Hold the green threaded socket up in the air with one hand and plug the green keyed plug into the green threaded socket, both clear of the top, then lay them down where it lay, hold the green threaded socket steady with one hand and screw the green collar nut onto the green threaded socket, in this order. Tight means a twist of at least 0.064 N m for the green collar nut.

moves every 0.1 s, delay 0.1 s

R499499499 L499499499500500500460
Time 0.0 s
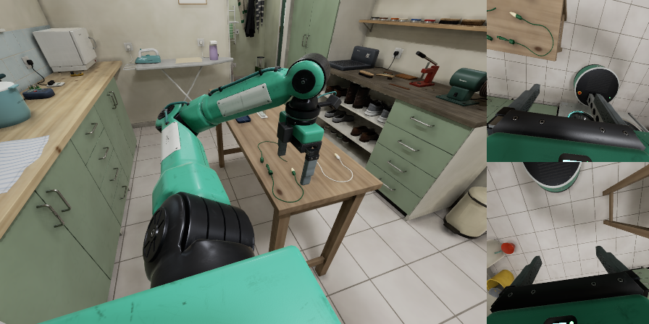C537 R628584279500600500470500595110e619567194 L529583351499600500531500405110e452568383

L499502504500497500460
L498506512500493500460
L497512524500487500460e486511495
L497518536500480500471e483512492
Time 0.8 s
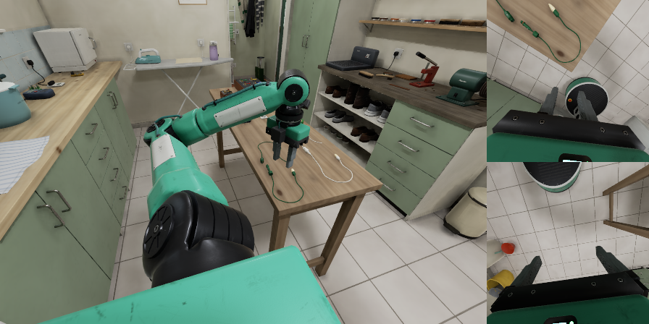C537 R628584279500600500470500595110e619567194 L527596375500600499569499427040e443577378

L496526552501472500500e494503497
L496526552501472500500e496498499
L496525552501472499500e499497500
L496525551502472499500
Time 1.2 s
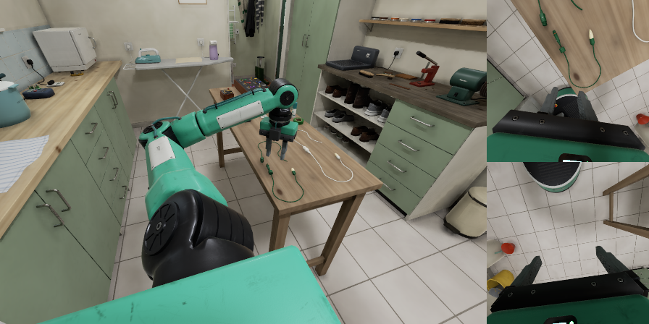C537 R628584279500600500470500595110e619567194 L525607398499600499592500462040e439579376

L496526551502472500500
L496525552501472500500
L497525547501475499500e513495507
L498525537502480499500e512496506
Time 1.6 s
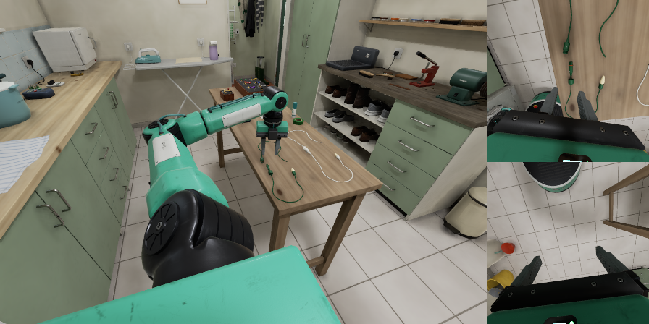C537 R628584279500600500470500595110e619567194 L524620421500600499600501503040e442577377

L498523523502487500500
L499522509501494500500
L500515501
L500505499
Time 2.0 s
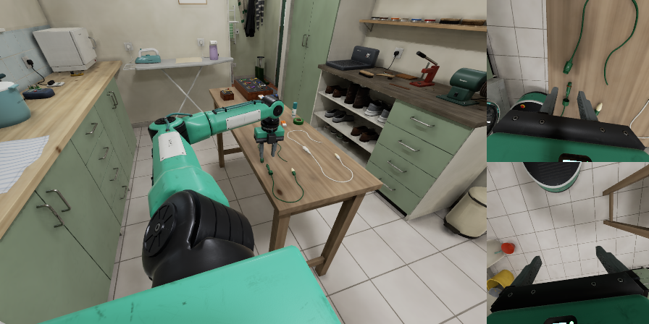C537 R628584279500600500470500595110e619567194 L523631429499600499598501519040e445576379

hold
hold
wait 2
L499498498
L499497497
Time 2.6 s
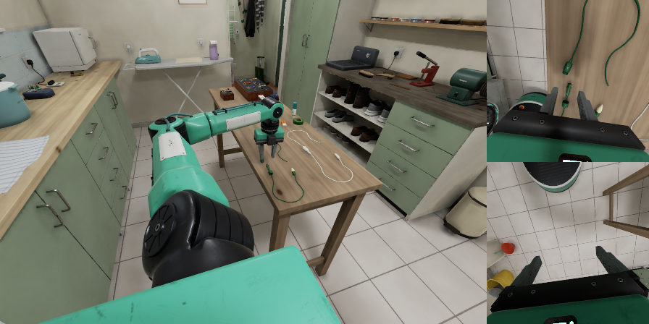C537 R628584279500600500470500595110e619567194 L523631429500600500598500519040e445576379

hold
hold
hold
L500509499500500500486
L500519500
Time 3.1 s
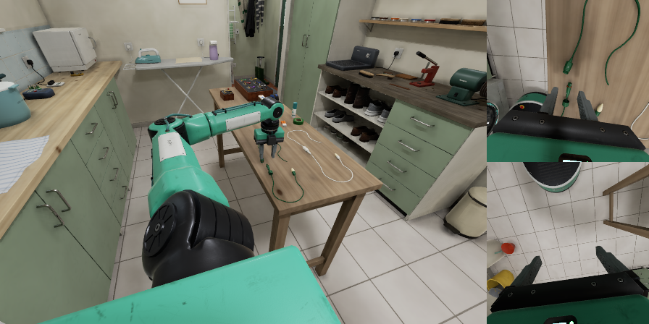C537 R628584279500600500470500595110e619567194 L523631429500600500598500519040e444576379

L500521500e505502502
L500519500501501500500
L500515500
L500510500
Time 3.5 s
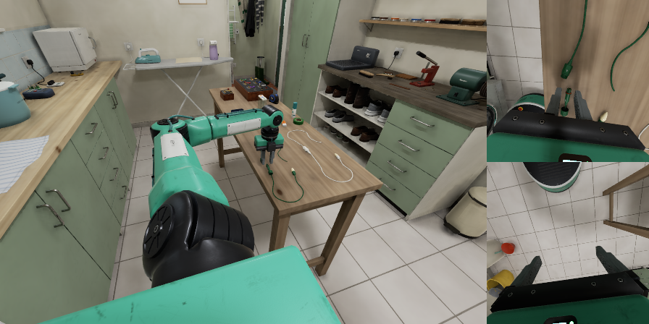C537 R628584279500600500470500595110e619567194 L524640429499600500598501518026e445577379

L500504499500500499500
hold
hold
L499498499500500500474
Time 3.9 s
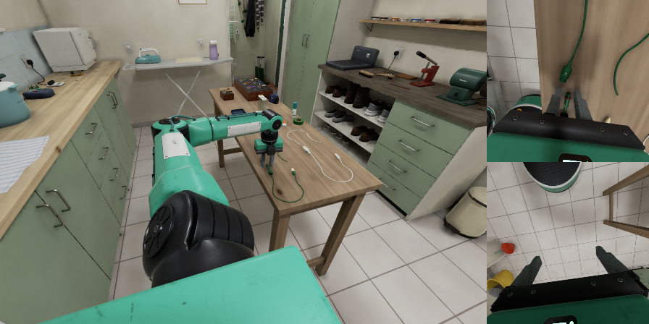C537 R628584279500600500470500595110e619567194 L524643430500600500598500518026e446577379

hold
hold
hold
hold
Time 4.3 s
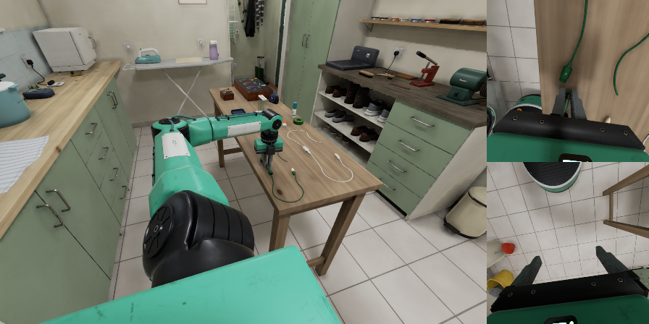C537 R628584279500600500470500595110e619567194 L524643430500600500598500518012e446577379

hold
R491502505502503502460e500497500 L501494491497499499500
R482506512505507504460e500496501 L504490482493498499500e502498501
R472510521507511506460e499503505 L508490470488497498500e504493502
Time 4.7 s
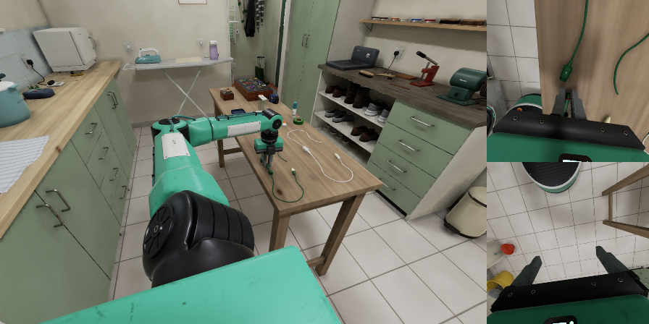C537 R625584281498600502473498596094e619565194 L524640427501600497598500519012e445577379

R463512528510514508460e496515511 L512491460485496499500
R458516531511516510476e495525512 L513494454487496502500
R457515533511516510500 L515494453492496505500
R457515533511516510500 L514496452495496507500
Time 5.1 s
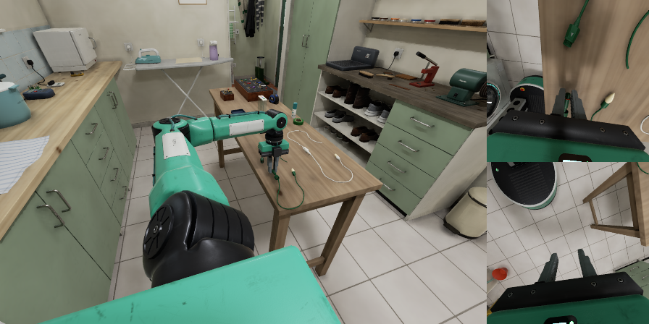C537 R612590292489598515492484598040e618572197 L529639413501598480597503524012e447576380

R457515533512517510500 L514495452496497508500
R457515532512517510500 L514496452497497508500
R457515533511517510500 L515496451497496508500
R457515533511517510500 L514496452496496508500
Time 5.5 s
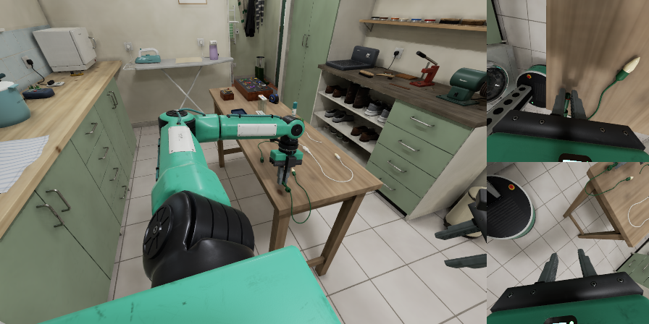C537 R593597307481592535520469593040e613585203 L536637393491596475595516528012e451571382

R456516533511516510500 L514496452496497508500
R456516533512516510500 L514496452496497508500
R457515533512517510500 L514496453497496508500e538469506
R457515532511517509500 L513496456497496507500e537472504
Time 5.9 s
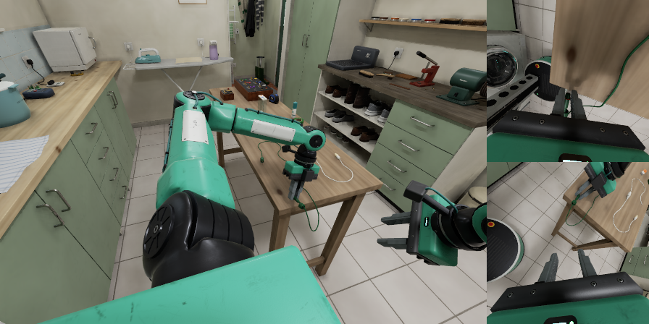C537 R574604322479581554548460578040e606599210 L542636372480593469590530532012e464558386

R458516533511516509500 L512497462497497506500e538471501
R460519533511514508500 L509497471498498505500
R464523531509512507500e470528518 L507497479498498504500
R474524527505508504500 L503498488
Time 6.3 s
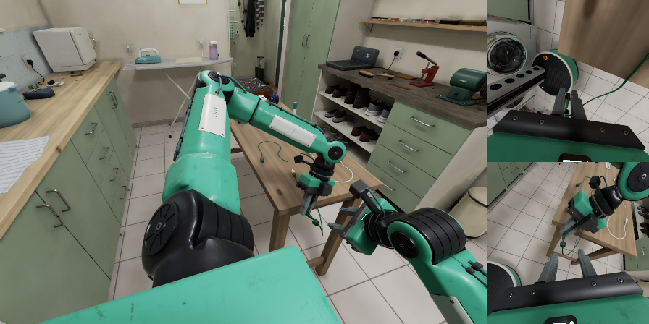C537 R554613339484567572572458555040e591615219 L547635355471589465585541534012e480546386

R483526522502504501500
R490523516501501500500
R494517511
R497508505
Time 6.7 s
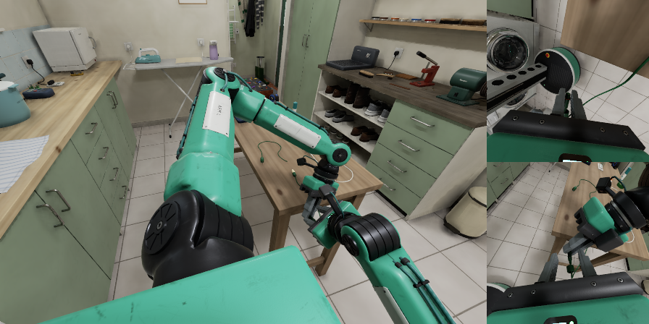C537 R548622347486565575576459550040e585619223 L548635354471588463584542535012e481546386

hold
hold
hold
hold
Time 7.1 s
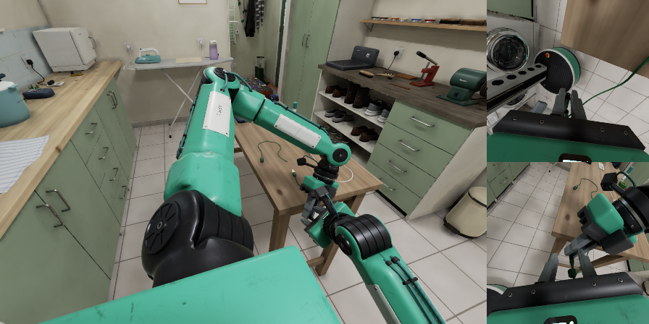C537 R547625349486564575576458550040e583620224 L548635354471589464584542535012e481546386

hold
R499499498
hold
hold
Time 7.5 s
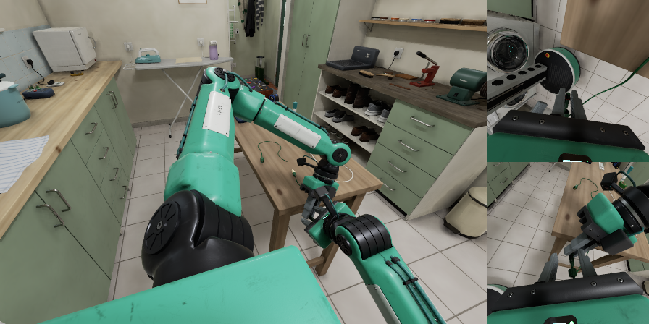C537 R547625349486565575576458550040e583620224 L548635354471589464584542535012e481546386

hold
hold
hold
hold
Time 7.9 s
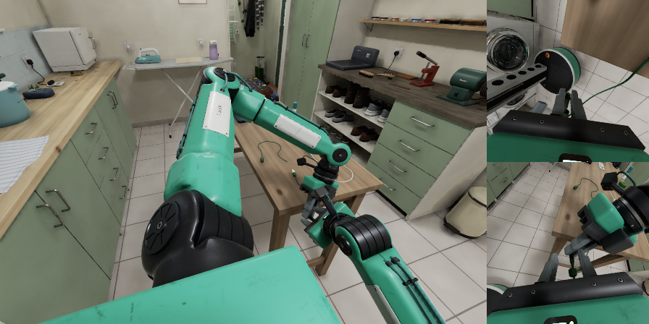C537 R547625349486565575576458550040e583620224 L548635354471589464584542535012e481546386

hold
hold
R503503502500501500484
R506509504501501500500
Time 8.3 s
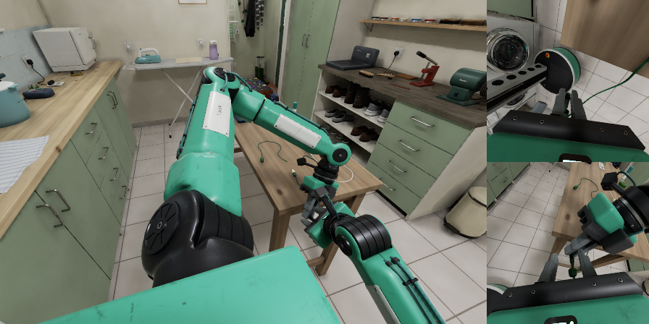C537 R547625349486565575576458550040e583620224 L548635354471589464584542535012e481546386

R506511504501501501500e499502499
R506511503
R504509501
R502506500
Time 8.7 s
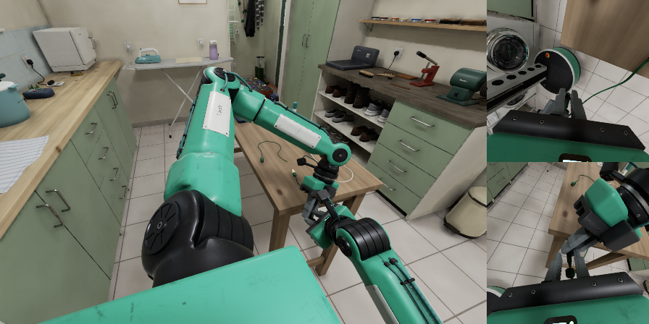C537 R550629351486564576577459549024e583621223 L548635354471589464584542535012e481546386

R501502500
R500500499
hold
R499499499500500500476
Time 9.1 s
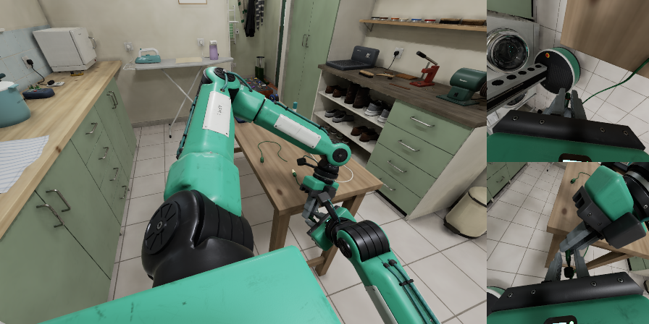C537 R550631351486564576577459549024e582622223 L548635354471589464584542535012e481546386

hold
hold
hold
hold
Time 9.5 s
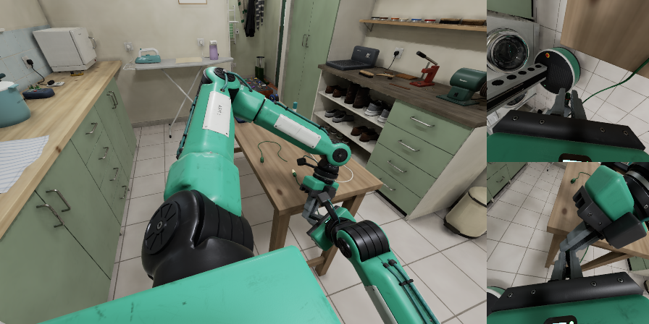C537 R550631351486564576577459549009e582621223 L548635354471589464584542535012e481546386

hold
L500498499500500500528
hold
hold
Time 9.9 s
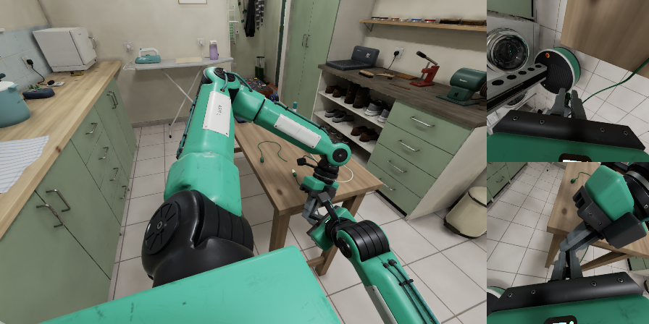C537 R550631351486564576577459549009e582621223 L548635354471588463584542535013e481546386

hold
L499496503
R500499498 L498491510
L495488522501501498500
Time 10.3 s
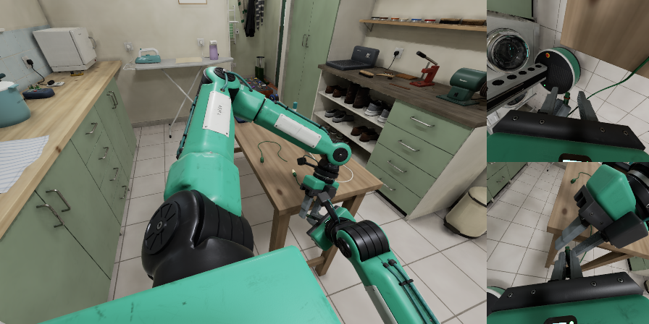C537 R550631351486564576577459549009e582621223 L548634354471588463584542535040e481546386

L490488536501503496500
L484490547501506495500
L480494552501508493500
L479496555501508492500
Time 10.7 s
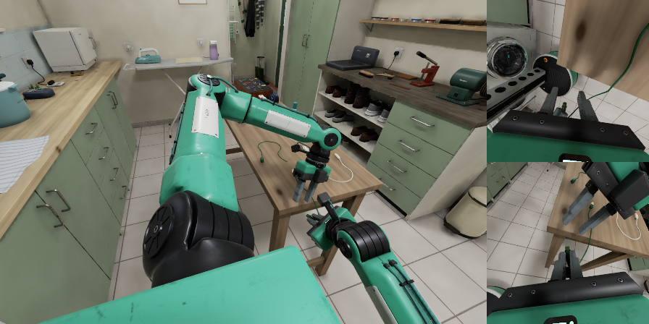C537 R550631351486564576577459549009e582622223 L543630372475591466589536530040e466555386

L478496555501508492500
L478496555502508492500
L478496555502509492500
L478496555502509492500e490512497
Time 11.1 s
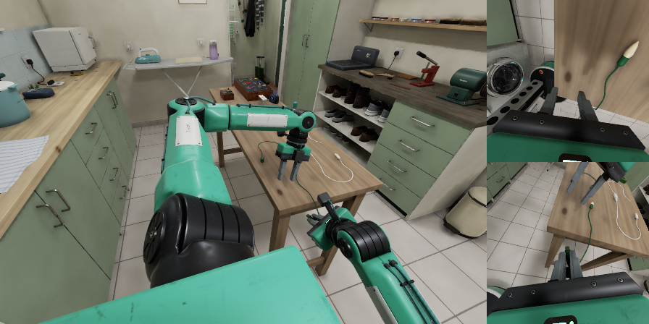C537 R551631351486564576577459549009e583622222 L536629394483593469595524521040e457566384

L478495555502509492500
L478496555502509492500
L479495556502508492500
L480496552502508492500
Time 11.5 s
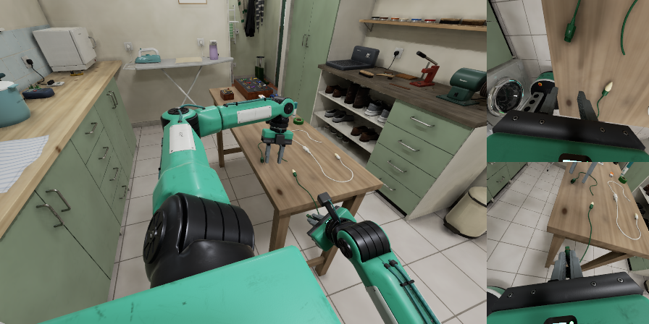C537 R551631351486564576577459549009e583622222 L525627421492596472599510507040e454570383

L481495548502507493500
L485500536502506495500
L492507520
L496509507501501499500
